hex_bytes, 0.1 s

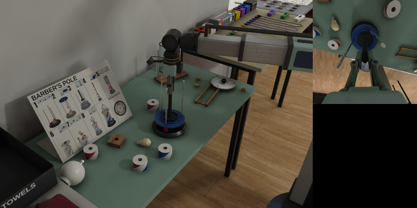R 63 682 1116, 0 100 1, 29 -1 96, 15. Base. Camera 893, 0 56 83, 100 0 0

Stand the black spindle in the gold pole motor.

80280080A8038088009FD800800800
